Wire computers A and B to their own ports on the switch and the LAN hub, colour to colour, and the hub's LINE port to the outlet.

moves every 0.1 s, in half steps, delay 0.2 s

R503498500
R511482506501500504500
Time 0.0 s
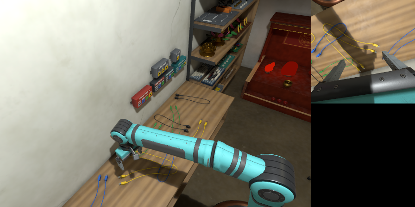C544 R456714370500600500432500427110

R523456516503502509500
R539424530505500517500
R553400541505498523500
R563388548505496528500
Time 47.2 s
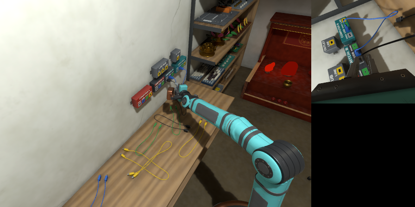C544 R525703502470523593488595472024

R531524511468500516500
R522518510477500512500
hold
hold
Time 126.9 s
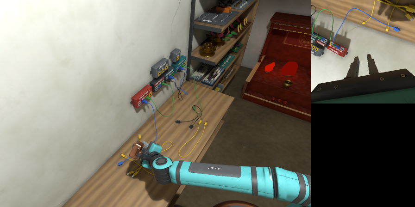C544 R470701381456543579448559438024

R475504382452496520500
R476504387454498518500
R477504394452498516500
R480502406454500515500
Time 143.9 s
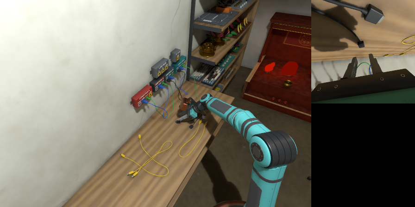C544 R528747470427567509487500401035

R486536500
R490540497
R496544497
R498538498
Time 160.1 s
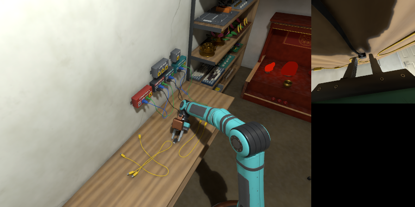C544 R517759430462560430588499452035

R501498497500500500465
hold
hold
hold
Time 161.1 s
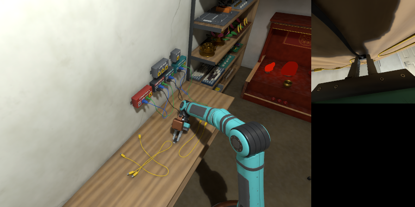C544 R517757430461562432586499450020

R483434506524536478500
R478436508522540480500
R476436508521542481500
R472438508521544485500
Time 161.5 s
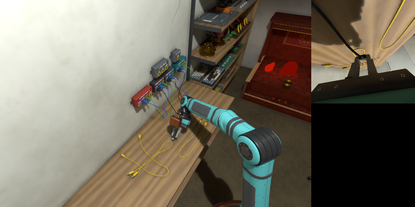C544 R514747431458574447576497435020

R472438508520546486500
R472440507519546488500
R471438508517548491500
R468440507517548493500
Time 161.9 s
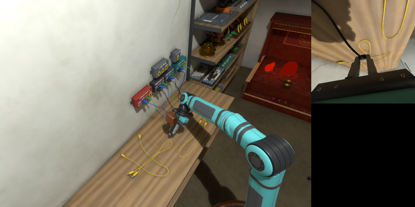C544 R511739432455582464560498420020

R467440508515550498500
R466440509514550498500
R463440510512550503500
R463438510513550507500
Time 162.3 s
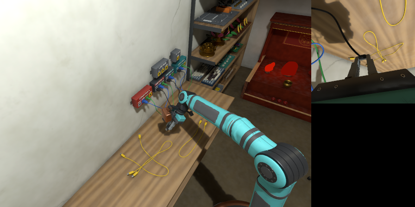C544 R505730434451586485536504407020

R462440510510548509500
R461440511510548512500
R460442513508548513500
R457442513507548516500
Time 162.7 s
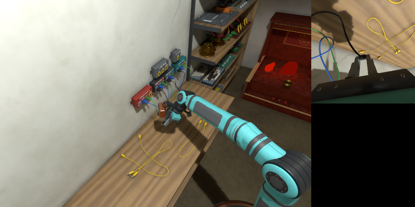C544 R499719436447584506506511401020

R456442514506548520500
R453442514504546522500
R450444518504546526500
R449446520502544526500
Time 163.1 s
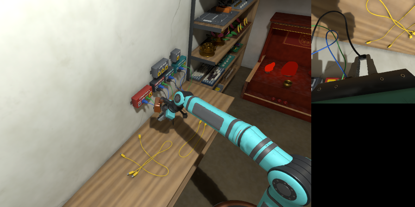C544 R491710439443579523478513403020

R447448524500542529500
R441450526499540530500
R438454532499538531500
R437462535497532529500
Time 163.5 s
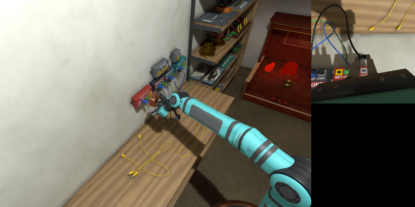C544 R484703442440571536457509410020

R443474534499522522500
R450484530
R468490520
hold
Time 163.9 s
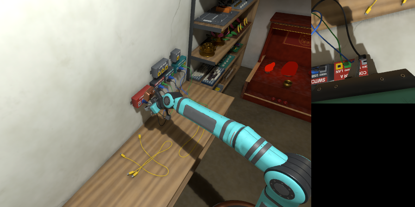C544 R474698448437563546442500419020

R494496502501500502500
hold
hold
hold
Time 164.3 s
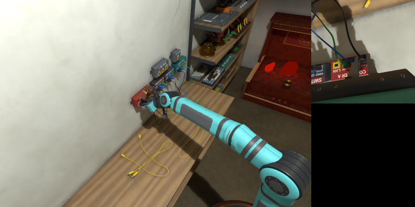C544 R471697450436561547441500419020

hold
R497496502500502500500
R492496506
R489496508
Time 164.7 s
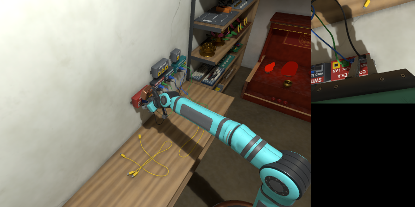C544 R471697450436561547441500419020

R487498510
R489496508
R490498507
R490498507
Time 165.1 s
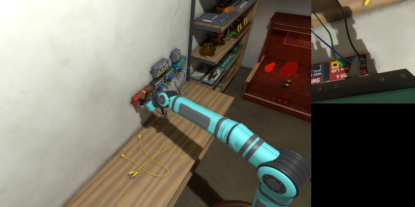C544 R469697452437561547440500420020

R489500508501500502500
R486502511
R482504513
R482504513501502502500
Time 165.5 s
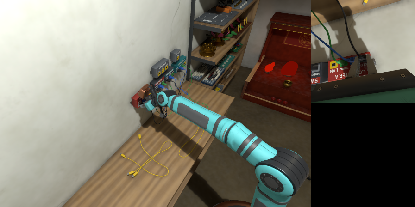C544 R468697453436561547440500420020

R481504514
hold
hold
R495500504
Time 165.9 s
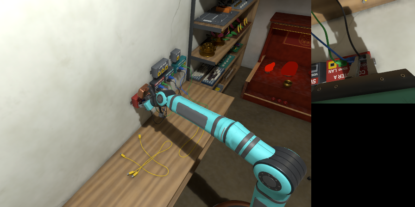C544 R466697454436561547440499420020

R503498498500500500500
R505498496
hold
hold
hold
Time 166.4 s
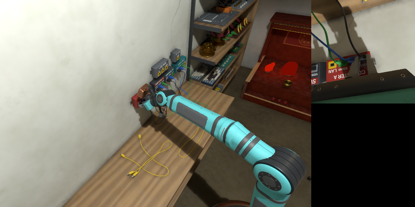C544 R466697454436561547440499420020

R502498496500500500510
hold
hold
hold
